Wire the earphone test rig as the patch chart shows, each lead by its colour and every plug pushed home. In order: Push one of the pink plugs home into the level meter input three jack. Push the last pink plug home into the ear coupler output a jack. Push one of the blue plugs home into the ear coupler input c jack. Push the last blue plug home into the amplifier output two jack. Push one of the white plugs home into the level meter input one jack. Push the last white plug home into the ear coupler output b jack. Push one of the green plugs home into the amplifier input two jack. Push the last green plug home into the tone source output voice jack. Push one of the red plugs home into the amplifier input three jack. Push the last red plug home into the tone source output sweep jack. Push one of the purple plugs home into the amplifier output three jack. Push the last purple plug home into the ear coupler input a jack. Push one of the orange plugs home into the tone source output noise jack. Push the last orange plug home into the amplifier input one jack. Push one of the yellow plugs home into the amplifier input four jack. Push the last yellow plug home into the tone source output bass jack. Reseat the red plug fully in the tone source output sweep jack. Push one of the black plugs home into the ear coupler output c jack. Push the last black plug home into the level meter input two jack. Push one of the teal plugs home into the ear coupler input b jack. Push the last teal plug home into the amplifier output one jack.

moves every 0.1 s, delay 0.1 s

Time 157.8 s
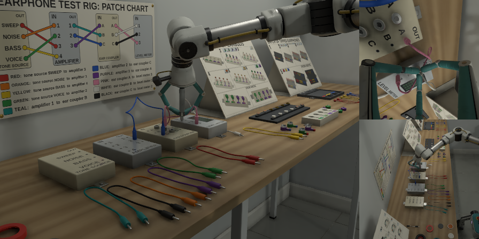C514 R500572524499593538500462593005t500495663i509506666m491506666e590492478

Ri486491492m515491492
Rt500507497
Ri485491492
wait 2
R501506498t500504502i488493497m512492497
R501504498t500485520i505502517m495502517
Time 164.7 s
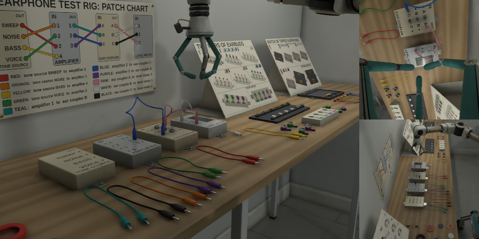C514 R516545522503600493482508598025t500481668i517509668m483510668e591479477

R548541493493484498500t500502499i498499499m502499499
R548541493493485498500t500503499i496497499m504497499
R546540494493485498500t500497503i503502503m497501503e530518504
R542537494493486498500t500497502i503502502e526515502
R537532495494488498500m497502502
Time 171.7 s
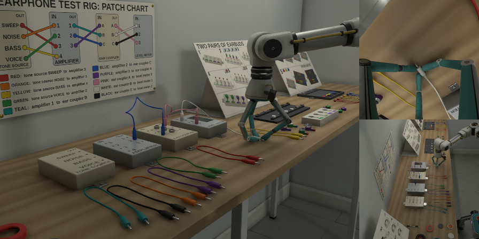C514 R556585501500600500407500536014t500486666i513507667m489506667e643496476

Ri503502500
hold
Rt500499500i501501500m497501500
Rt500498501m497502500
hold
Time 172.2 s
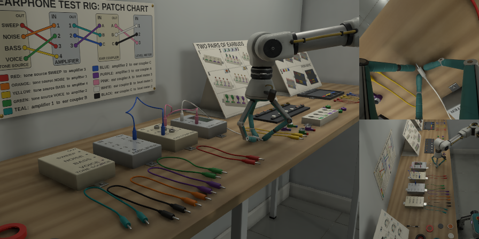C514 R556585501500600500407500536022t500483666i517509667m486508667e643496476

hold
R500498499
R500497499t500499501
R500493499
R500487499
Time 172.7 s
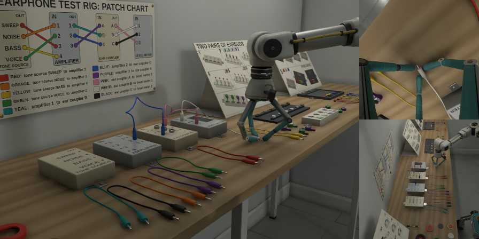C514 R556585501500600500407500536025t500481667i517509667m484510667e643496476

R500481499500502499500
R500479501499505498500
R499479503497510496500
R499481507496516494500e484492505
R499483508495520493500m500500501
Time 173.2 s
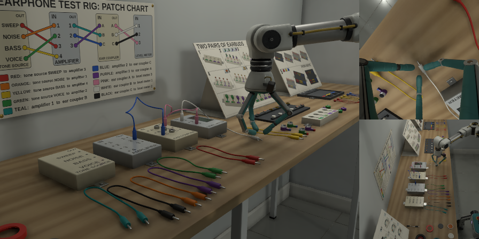C514 R556579501502600499409502540025t500481668i517509667m484510667e643495477

R499484509494523492500
R498484510494524492500
R498484510494524491500
R499485509494522492500
R499487507495518493500
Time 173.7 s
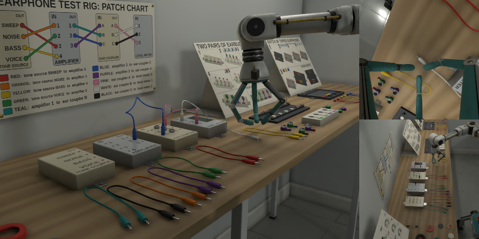C514 R556573505511599488427516567025t500481668i517509667m484510668e632492479

R499490505497513495500
hold
hold
hold
hold
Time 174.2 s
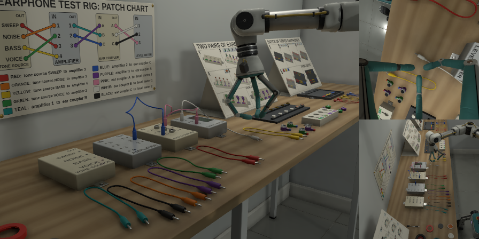C514 R556570507514597482439522576025t500481668i517509667m484510668e629491480

R501501497
R500505495t500503498i497498498m504498498
R499512492t500501500i499500500m501499500
R498518489500499500500
R498523486
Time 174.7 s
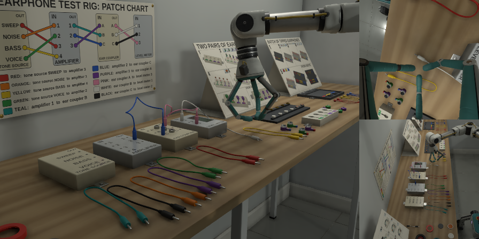C514 R555573505514597483439522576022t500482667i515509667m485508668e629492480

R497525485500498500500
R498524487e498506500
R498522490
R499518493
R500513496
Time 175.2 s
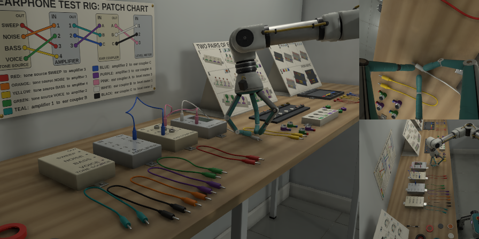C514 R555582501515597483437523575022t500482668i515509667m485509668e629495480

R500509498
R500505499
R500504499
hold
Rt500502500
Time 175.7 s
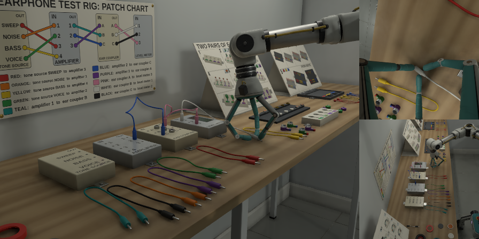C514 R554584501515597483437522575023t500481667i515509667m485508667e628496480

Ri500500501
Rt500503500
hold
Rt500501500i498499501m502500500
Rt500499500i496498500m504498500
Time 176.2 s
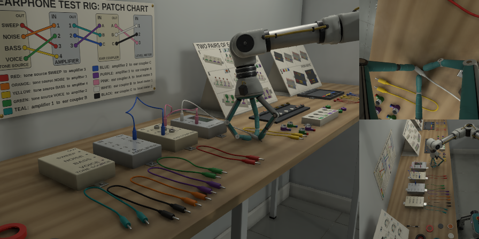C514 R554585501514598483437522575022t500482667i515508667m484508667e628496480

Rt500499500
Ri496498501m504499501
Rm504499501
Ri501501501m504499501
Ri500501501m500501501
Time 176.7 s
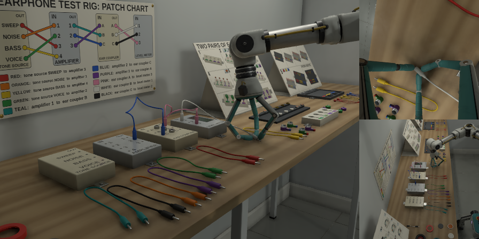C514 R554585501514598483437522575016t500481667i511505666m490505666e628496480

Rt500504499i496499499m503499499
Rt500507496i492496496m506497496
Rt500509495i490495495m509495495
hold
Rt500506498
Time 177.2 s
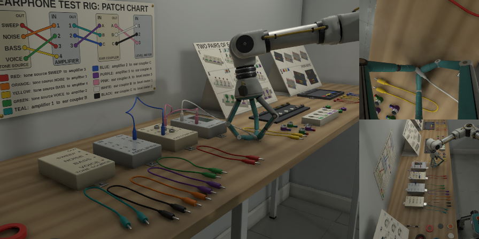C514 R554585501514597483437522575012t500484665i509505665m491504665e628496480

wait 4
R501499498t500507498i489495495m511495495
R501496498t500507497i489494494m511495494
R500491499
R498483499501500501500i488494494m511495494
R493473499503499503500
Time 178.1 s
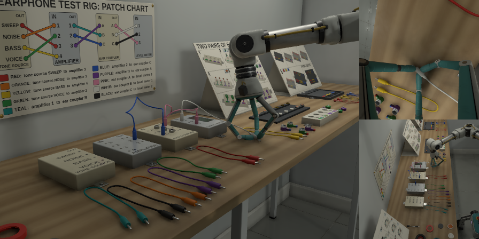C514 R554584501515597483437523575009t500486664i509504665m492503665e629495480

R488464498505499505500
R481455499507498507500t500504499m512497494
R475448499509497509500e504484499
R470444499511497511500
R468442499512497512500i487496493
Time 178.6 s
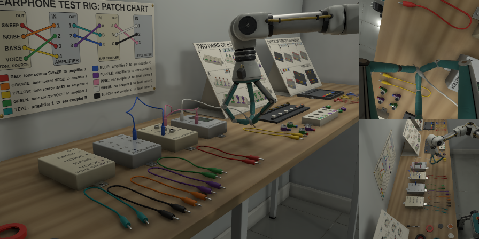C514 R548569502507599491434511575009t500486665i509504666m492503665e631490479

R467442498512497512500
R465445499512497513500
R461453499513496513500
R456462499514496514500i487495492m512498493
R449474498515496515500t500503499e486496502
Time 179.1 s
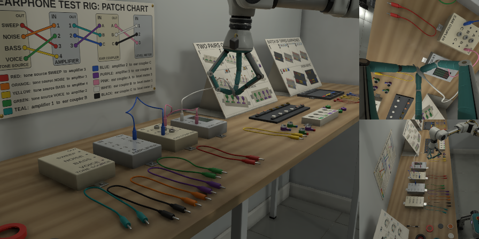C514 R535550503492599506432490572009t500486665i509504666m492503665e630486479

R443484499515496516500e485498502
R439493499516496516500i487496492
R438498499516496516500
R440503498516496516500m513498493
R443507499515496515500
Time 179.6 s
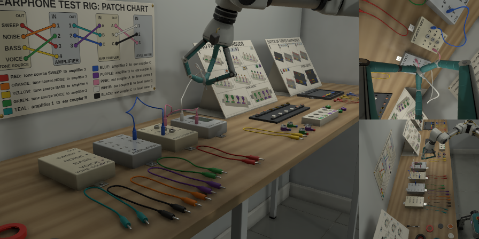C514 R511543504472593525433463564009t500486665i509504665m492503665e623486480

R452514499512496513500
R463522500509497510500i486496492
R475532501506498507500
R485539502t500503500e494519500
R492542502t500502500e496518500
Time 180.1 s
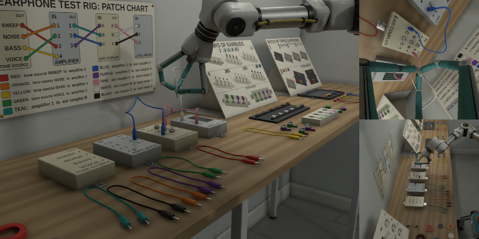C514 R492551506456582537438443553009t500486665i509505665m492504665e615494481

R495540501m513499493
R498535501
R499528500
R500519500m514499493
R500513499t500508495i487493494m512494494
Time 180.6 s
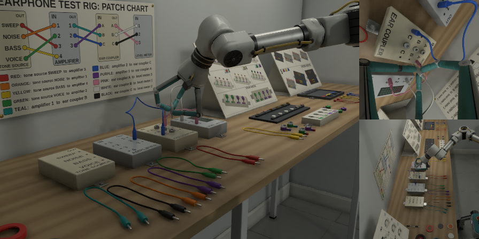C514 R489564507455581537438442553009t500486665i509505665m492504665e614498481

hold
hold
Rt500508496
hold
hold
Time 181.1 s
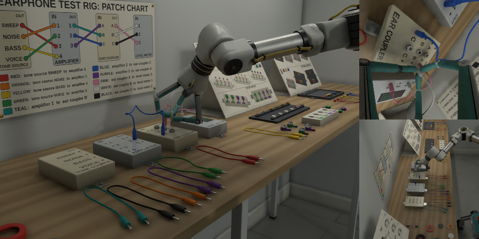C514 R489568507455581537438441553008t500487665i509504666m492503665e613500481

R500500498501500500500
R501503498502500501500
R501506497
R501507498
R501507498501500501500
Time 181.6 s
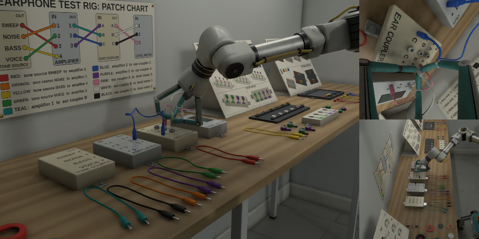C514 R490569507455580539439440552008t500487665i509504666m492503665e614501481

R501507498
R502508498
R501509498
R501510498
R501510498
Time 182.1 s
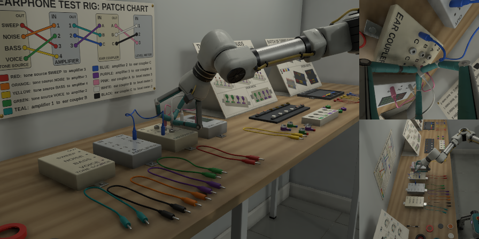C514 R490571507454579539439439551007t500489664i508506666m491504665e614502481

R501510498
hold
hold
hold
hold
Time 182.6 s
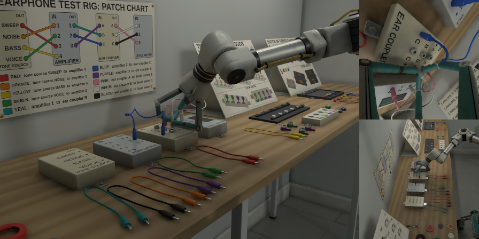C514 R490571507454579539439439551007t500491662i507507665m491504665e614503480

R500505497
R500503497
R500499497
R500496497
R500492498e501495500
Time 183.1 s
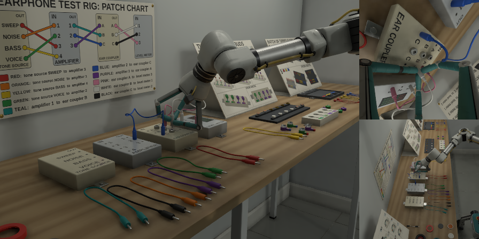C514 R490571507454580539439440552007t500490663i507507665m491503665e614503481

R500489498e501494500
R500488498e501494500
R500489498e501496500
Re501498500
hold
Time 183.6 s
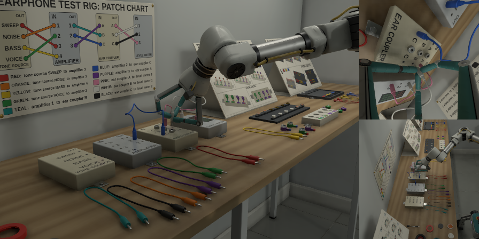C514 R490568506454580539439440551007t500489664i508505666m491502666e614501481

hold
hold
hold
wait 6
R501500499499500498500
R501502498497499496500
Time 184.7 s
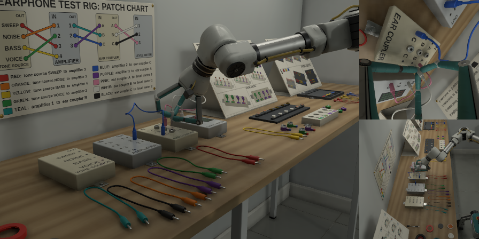C514 R490568506454580539439440551007t500489664i508505666m491502666e614500481

R500504498495499494500
R500505498494500492500
R500506498494500493500
R500507497496500495500
R501506498
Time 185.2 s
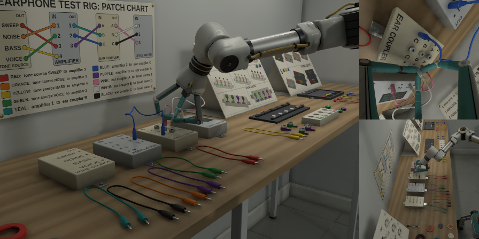C514 R490570506460585534435447554007t500489664i508505666m491502666e611499481

R501504498
hold
hold
R501500499
R501498499
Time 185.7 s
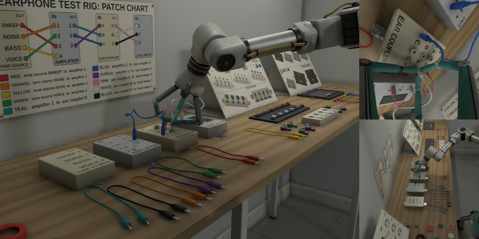C514 R490571506461586532434450555007t500489664i508505666m491502666e610499481

R500497500
R500496501
R500497502
R500499502
R500502501
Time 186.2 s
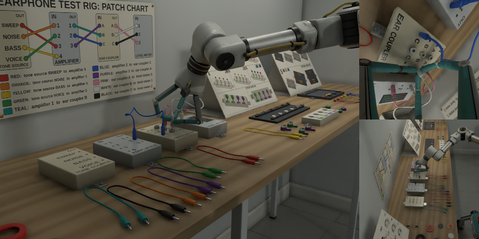C514 R490571506462587532434450555007t500489664i508505666m491502666e610499481

R500503500
R500503499
hold
hold
hold
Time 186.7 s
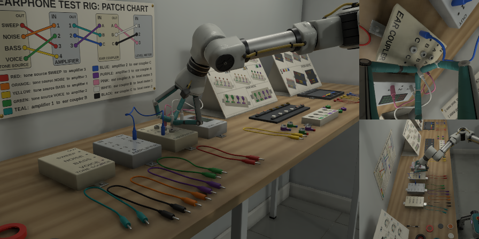C514 R490572507461586532434450555007t500489664i508505666m491502666e610499481

hold
R500501497
R500502496
R501503495
R501503494
R501503495
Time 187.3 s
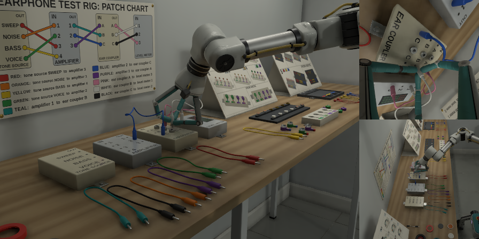C514 R490572507461586532434450555007t500489664i508505666m491502666e610499481

hold
hold
hold
R500503497
R500504496
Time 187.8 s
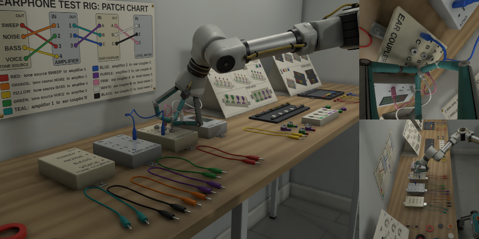C514 R490572506461586532434450555006t500489664i508505666m491502665e610500481

R500505496
R500506496
R500506497
R500506497t500507497i487492493m513495494
hold
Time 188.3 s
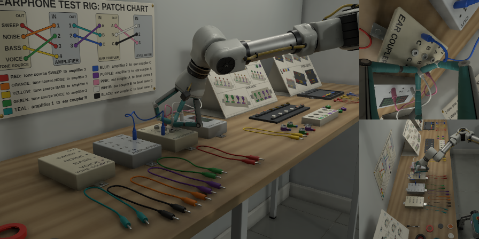C514 R490573506461586532434450555006t500489664i508505666m491502665e610500480

Rt500506497
Ri487491493m514495494
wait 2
R500504497i489492494m512496495
R500503497t500501500i496496498m505500499
R500502497t500496503i503501501m497504502
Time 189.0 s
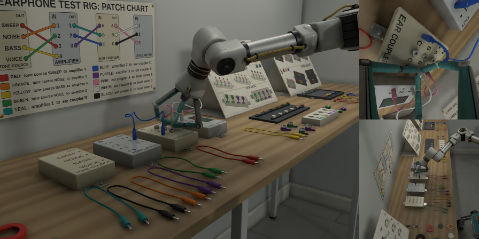C514 R490574506461586532434450555006t500490664i508506666m491502665e610500480

R500500497t500494504i506502502m495506503
R500497497499500499500t500494503i506502501m494506502
R501493497498500497500t500494503e496492501
R502490498496500495500t500494503m499501500
R503488498494500492500
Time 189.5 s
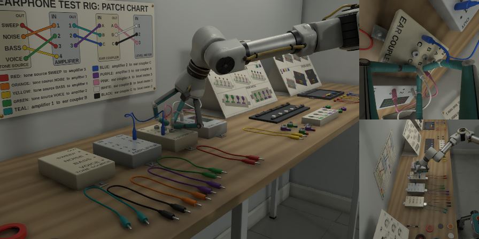C514 R491573505463588531433452556021t500484667i514508667m485509668e609499481

R503487498494500492500t500498501m501499500
R502489497494500493500t500502499
R502492497i499500500
Rt500502499
hold
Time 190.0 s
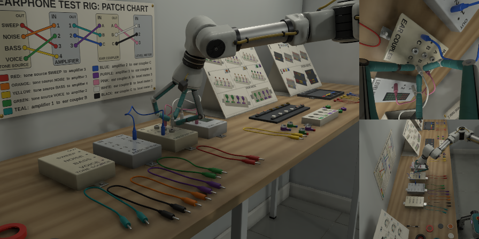C514 R492570504471592525429462559021t500483668i515508667m486508667e605495481

hold
hold
Rt500503500i498498500m502499500
Rt500505500i496497500m504497500
Rt500505500m504497500
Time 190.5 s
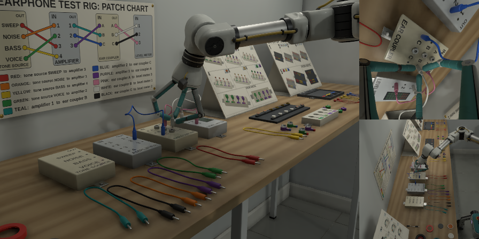C514 R492570504471593524429462559015t500486668i512507667m488507667e605495481

Rt500505500i496498500m504498500
Rt500503499i497499499m503499499
Rt500504497i494497497m506497497
Rt500504498i494497497
Rm506497497
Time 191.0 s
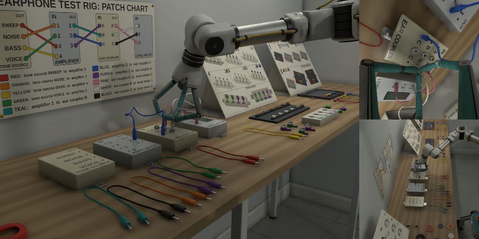C514 R492570504471593524429462559006t500492666i510505667m490505667e605495481

Rt500502499i493497497m507497497
Rt500503498m508497496
Ri491496496m509496496
Rt500504498m510496495
Ri490495495
Rt500505497i489495494m511495494
hold
R500501499t500504498
R500502499t500503499i490495495
R500505498m510495495
R500508498
R501511498
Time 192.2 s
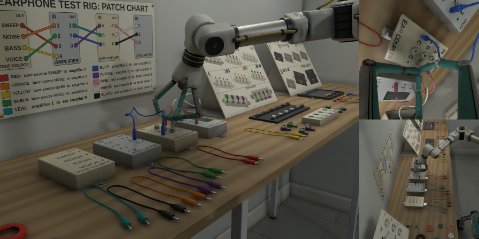C514 R492570504471593524429462559004t500495664i510504667m490504667e605495481

R501514498
R501515499
R501515499
Ri489494494m511494494
hold
